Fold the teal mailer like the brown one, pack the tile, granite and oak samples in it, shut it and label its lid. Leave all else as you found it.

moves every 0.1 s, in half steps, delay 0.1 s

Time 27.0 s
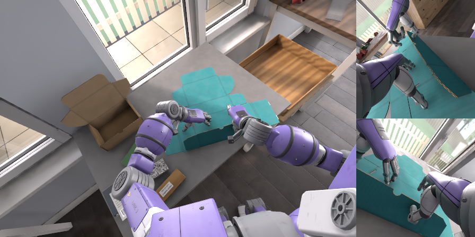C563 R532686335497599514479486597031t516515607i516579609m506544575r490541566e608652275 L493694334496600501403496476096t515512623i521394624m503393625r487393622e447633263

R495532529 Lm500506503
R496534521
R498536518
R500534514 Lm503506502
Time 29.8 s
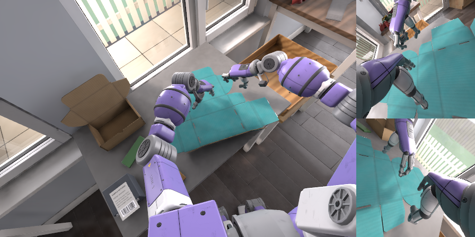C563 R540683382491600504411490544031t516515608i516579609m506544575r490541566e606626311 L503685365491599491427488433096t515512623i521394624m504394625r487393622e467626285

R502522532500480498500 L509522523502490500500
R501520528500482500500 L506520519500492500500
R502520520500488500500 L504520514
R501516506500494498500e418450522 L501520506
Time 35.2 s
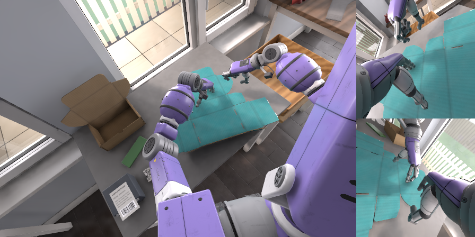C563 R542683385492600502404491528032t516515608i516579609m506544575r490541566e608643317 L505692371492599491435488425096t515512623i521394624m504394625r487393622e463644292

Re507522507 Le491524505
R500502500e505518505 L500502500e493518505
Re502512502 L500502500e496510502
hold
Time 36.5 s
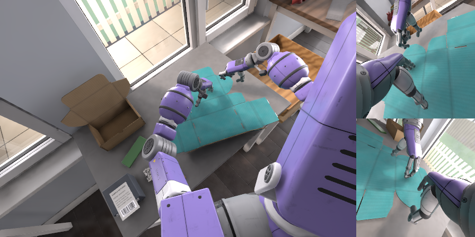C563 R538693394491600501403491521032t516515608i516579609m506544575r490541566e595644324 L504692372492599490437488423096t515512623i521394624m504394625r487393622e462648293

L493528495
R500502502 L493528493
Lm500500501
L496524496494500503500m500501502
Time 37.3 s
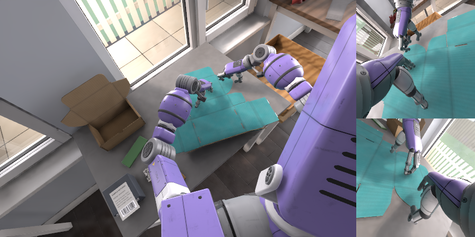C563 R538695394491600502403491521032t516515608i516579609m506544575r490541566e593644324 L504693372494600495437492423096t515512623i521394624m504393624r487393622e461650291

R500504502
hold
hold
hold
R498512504
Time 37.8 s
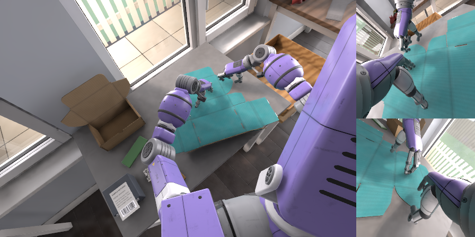C563 R538695394491600502403491521032t516515608i516579609m506544575r490541566e593644324 L504693372495600495437493423096t515512623i521394624m504393625r487393622e460650291

R498520504500498498500
R496520504
R495516505 Lm499501502
R493510505
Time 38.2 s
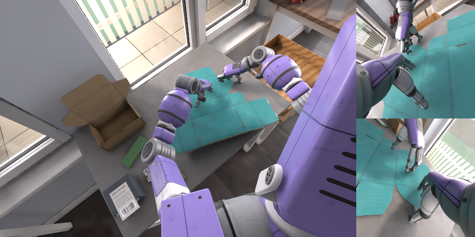C563 R537698395492600502402492520032t516515608i516579609m506544575r490541566e591644324 L504693372495600495437493423096t515512623i521394624m504393625r487393622e460650291

R487504506
R484504504
R488502503 Lm499501501
R492502503
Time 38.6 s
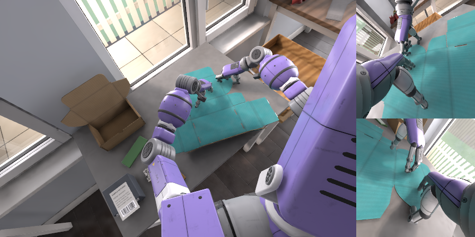C563 R535699395492600502402492520033t516513608i516579609m506544575r490541566e588643325 L504693372495600495437493423096t515512623i521394624m504394626r487393622e460650291

R492500503
Rt499502500
Rt499503500
hold
Rt499504499
Rt499504498
R494496501t499505498
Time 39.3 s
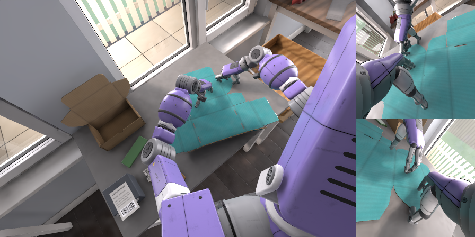C563 R535698395492600502402492520034t516513609i516579609m506544575r490541566e588642325 L504693372495600495437493423096t515512623i521394624m504393625r487393622e460650291

R494490501
R492484501
R490482501t500505498
R488478501
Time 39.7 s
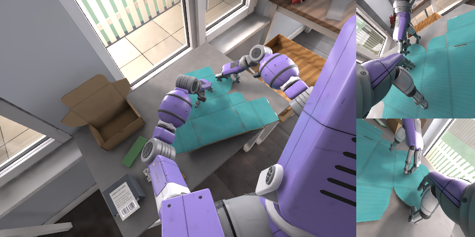C563 R535696395492600502402492520033t515514609i516579609m506544575r490541566e589642325 L504693372495600495437493423096t515512623i521394624m504394625r487393622e460650291

R486474500
R482472498t500505498
R479474496 Lm501500502
R475476497t500504498
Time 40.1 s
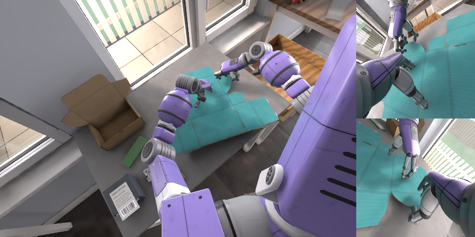C563 R533691395492600502402492520032t515515608i516579609m506544575r490541566e590642325 L504693372494600495437493423096t515512623i521394624m503394625r487393622e460650291

R473478497t500504498
R473482495
R475488497
R482494498 Lm501501501
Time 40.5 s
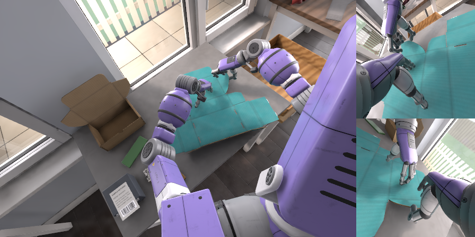C563 R529686394492600502402492520030t516517607i516579609m506544575r490541566e590641326 L504693372494600495437493423096t515512623i521394624m504393626r487393622e460650290

Rt499501500
hold
hold
R522498518501508510500i501495499 L502502498
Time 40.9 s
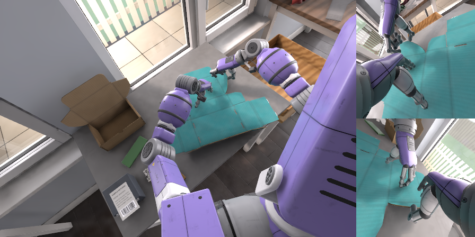C563 R528685393492600502402492520030t516517607i516579609m506544575r490541566e589641326 L504693372494600495437493423096t515512623i521394624m504393625r487393622e460650290

R548496531504516520500t500501500 L504480498
R559508537507522525500 L505460487493502505500
R550524534509524529500t500501500 L499446472496506502500m500501500
R530538531509524529500t500505499i500496499m500500498r500500499 L490460449498516500500m500500499
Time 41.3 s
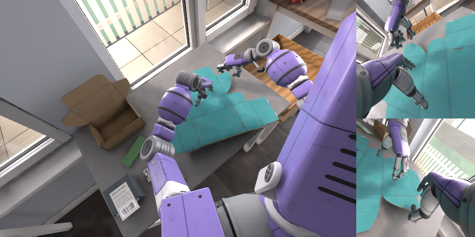C563 R537687400477597508409475532026t516518607i516574608m506544575r490541566e596646323 L504686369492599492436489424096t515512623i521394624m505394626r487393622e459647291

R516542530511524527500t500502500i500498500m500500499r500499500 L486478431500524498500
R503538526513524525500t500503499i500497499 L484494419500530500500
R498532520513524523500t501506499i501494498m500500498r500500497 L483500411500530500500
R497518510510516515500t500499500i500499500m500500501r500501500 L483504407500530498500
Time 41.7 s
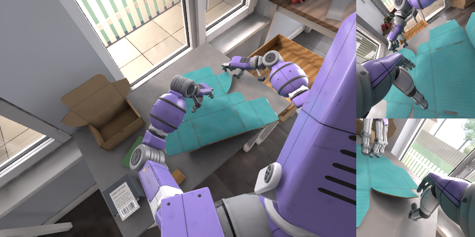C563 R538694406462590521422456544019t516523606i517570607m506544573r490540565e596653318 L501683354491599494423489437096t515512623i521394624m504394625r487393622e449650282

Rt500498501i499503501r500500501 L483506405498530498500
Ri499504501 L483504407498532498500
L481506408500532498500
R500502500 L481508408500530498500
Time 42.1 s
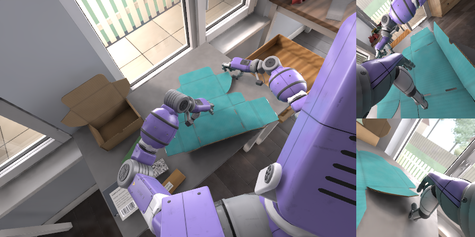C563 R538694407460588524424453545022t516521607i517572607m506544574r490540566e596654317 L498684338491599496412490453096t515512623i521394624m504394625r487393622e441651273

L484512413500528498500e457492443
L487524425498524498500
L489534441498520498500
Rt501500500 L494536468
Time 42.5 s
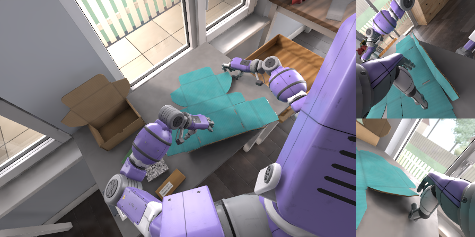C563 R538695407460589524424454545022t516521607i517572607m506544574r490540566e596655317 L495688321491600498405491470096t515512623i521394624m504394625r487393622e433650261

L497536488
L496538496500500500500
L494534497
L491530495m499499500
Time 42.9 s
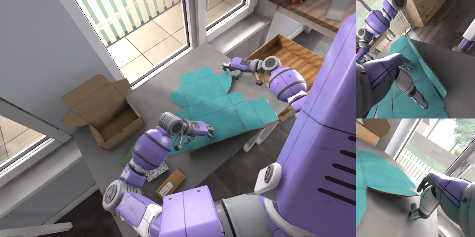C563 R538694407460589524424454545022t517521607i517572607m506544574r490540566e596655317 L495693318493600499404493473096t515512623i521394624m505394624r487393622e432651256

L493526495
Lm499500502
Lm499501503
R496500502t500503500i500497500 Lm498501504
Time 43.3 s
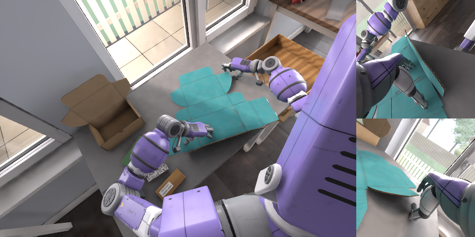C563 R538695407460589524424454545022t517521607i517572607m506544574r490540566e596655317 L494694318496600501404496473096t515512623i521394624m505393623r487393622e431652254

R479500507t500505500i500495500
R461498511504498500500
R466498506510494499500t500503500i500495500
R484498498516490498500i500495500
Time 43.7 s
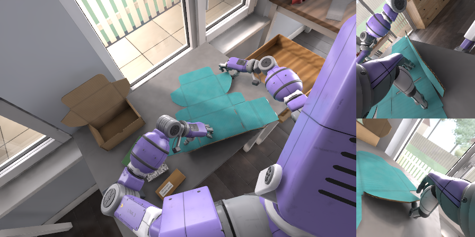C563 R533694408460588525423453543015t517525607i517568608m506544574r490540566e593654318 L494694318496600501404497473096t515512623i521394624m504393625r487393622e431651254

R493500493518490498500t500497500i501495500e509508491 Lm498501503
R493500491518490498500i501495500
R493496493520490496500i501495500
R493496493522488495500i500495500
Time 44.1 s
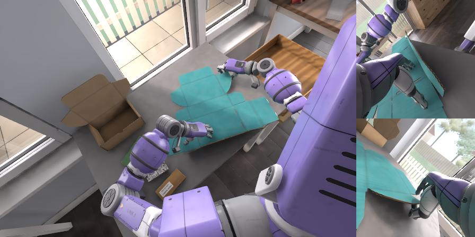C563 R531693406460585534420449532014t517523607i518562608m506544574r490540566e593655317 L494694318496600501404497473096t515512623i521394624m504393625r487393622e431651254

R495494495522488497500i500495500
R495494495522488497500i500495500 Lm498501502
R495494495522486495500i501495500
R498496496522486495500i501495500
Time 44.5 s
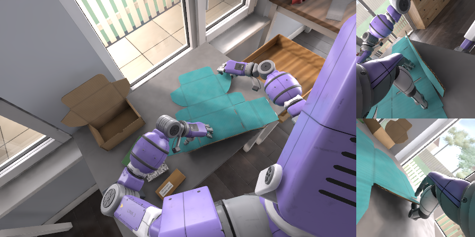C563 R530692405458579544416448514012t517523607i519555608m506544574r490540566e594658314 L494694318496600501404497473096t515512623i521394624m504394625r487393622e431651253

R498498498522488497500t500502499i500499499
R496498498520490498500t500506498i500497497m500500498r500500498
R496498498520490496500t501510497i501495495m500500497r500500497
R496498498520488496500t501510497i501493495m500500497r500500497
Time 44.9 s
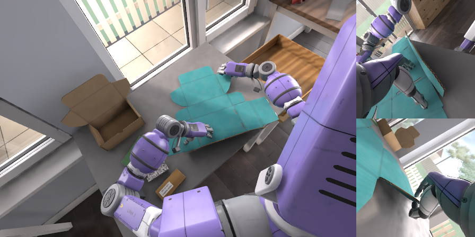C563 R530691405456574552414448501006t517526606i519552606m506544573r490540565e594659313 L494694318496600501404497473096t515512623i521394624m504394625r487393622e431651253

R496498498520488498500i501495497m500500497r500500497
R494498499518490498500t501507498i501493499m500500497r500500497
R496500500518490496500t501507498i501492498m500500497r500500497
R496500500518490496500t501508497i502491496m500500497r500501497
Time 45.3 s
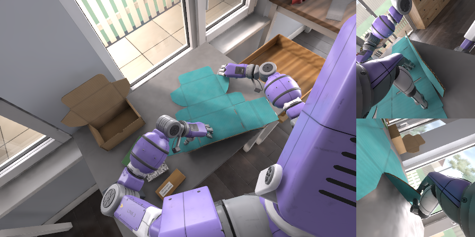C563 R529690404453566558414452485000t517534606i520549606m506544569r490540560e593659313 L494694318496600501404497473096t515512623i521394624m504394625r487393622e431651253

R498500502518490496500t501508495i502490494m500500497r500501497
R498500502516490498500i502490493m500500497r500501497
R495496505512494499500m500500497r500501498
R493492505 Lm499501501
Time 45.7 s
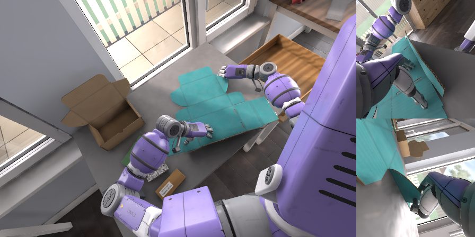C563 R528689404450560562414455475000t518534606i520549607m506544565r490541557e592659313 L494694318496600501404497473096t515512623i521394624m504393625r487393622e431651253

R496482500506498499500m500501498r500501499
R501470494510496503500
R507460487517496504500
R508450481521494506500
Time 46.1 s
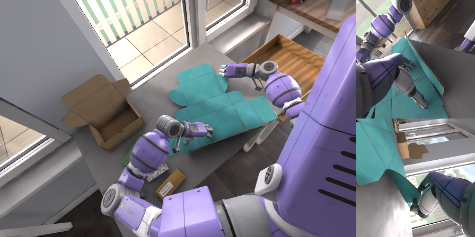C563 R528684403448556565415456470000t518534606i520549607m506545563r490543556e593660313 L494694318496600501404497473096t515512623i521394624m503393624r487393622e431651254

R509444473523492505500 Lm500502503
R512440466527490505500
R513440460529490505500e539518469
R515442454529492505500
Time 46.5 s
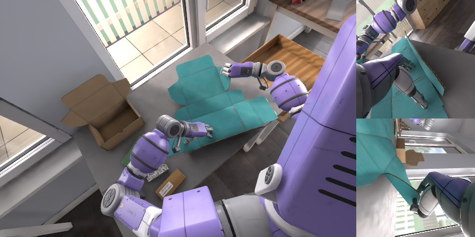C563 R529672397442542570419460458000t519534607i520548606m506545563r490543556e598664307 L494694318496600501404497472096t515512623i521394624m504393625r487393622e431651254

R514448450529492503500 Lm500503503
R516450446529492503500
R519456441529492503500
R519462437528492501500t498507495r500501500 Lm499503502
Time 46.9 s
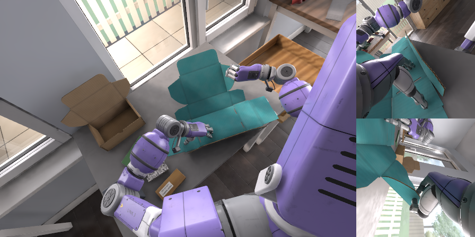C563 R533661386438526574422468446000t520534607i520548606m506545563r490543556e606668300 L494694318497600501404497472096t515512623i521394624m504393625r487393622e431651254

R520468433526492497500
R522474427523490493500
R521482425521492491500 Lm499504502
R521490423521492489500e550500448
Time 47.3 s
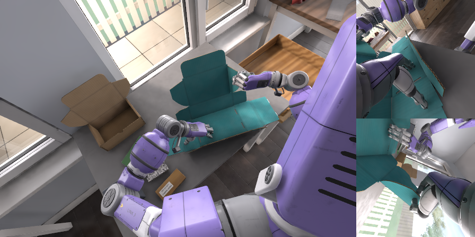C563 R537655371434514574425481437000t519534607i520548606m506545563r490543556e613671290 L494694318497600501404497473096t515512623i521394624m504392625r487393622e431651253

R521498423519494488500
R523506421521496487500
R521516423521498489500 Lm498505503
R519522425521498489500
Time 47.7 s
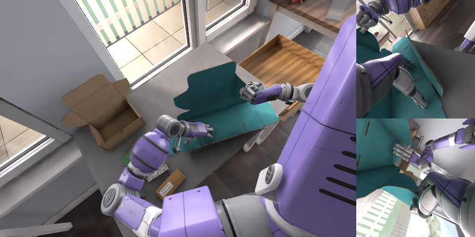C563 R542654355433508574426497433000t519534607i520548606m506545563r490543556e623671278 L494694318496600501404497473096t515512623i521394624m505392625r487393622e431651254

R518528431519500488500t498507495i503490492 Lm498506503
R514526448515502490500
R503510488504500498500
R492488531493498505500
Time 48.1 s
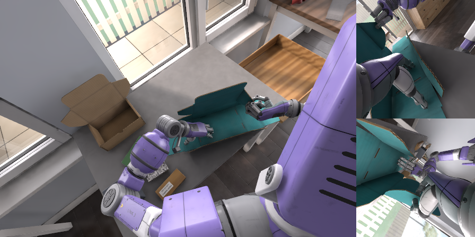C563 R545658343433503575426510434000t518534607i520548606m506545563r490543556e628672263 L494694318496600501404497473096t515512623i521394624m504392625r487393622e431651254

R481476563483498508500 Lm499507503
R478476573479500511500
R477482577477500511500
R477488579477502511500
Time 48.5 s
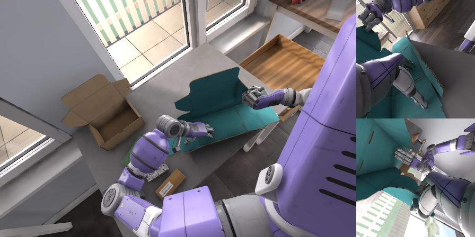C563 R541654356432508573426496432000t518534607i520548606m506545563r490543556e623672278 L494694318496600501404497473096t515512623i521394624m504393625r487393622e431651254

R475496581477504511500
R475502581477506511500 Lm499507503
R477512579477508511500
R480516571481508510500
